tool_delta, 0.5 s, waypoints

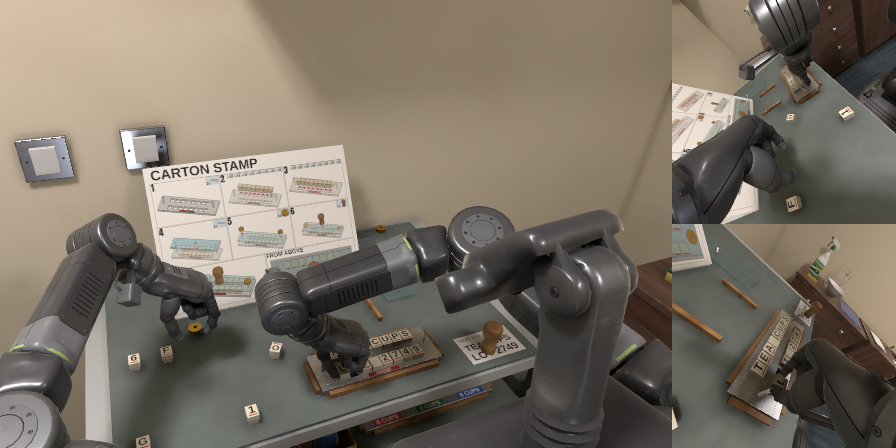R 35 685 646, 4 100 1, 92 -4 39, 6, tips 16 33 124, 15 62 125, 6 45 63, -10 43 56, -22 42 51. L -215 614 655, 1 100 0, -90 1 -44, 17, tips 15 -25 125, 15 -69 125, 6 -43 74, -10 -40 66, -21 -39 60. Base. Camera 723, 2 52 85, 100 -4 0

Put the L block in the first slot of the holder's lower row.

R500500500499501501506t500497500i500503500m500500500r500500500l500500500 L500500500500500500501t500501500i500500500m500500499r500500500l500500500 B500500500
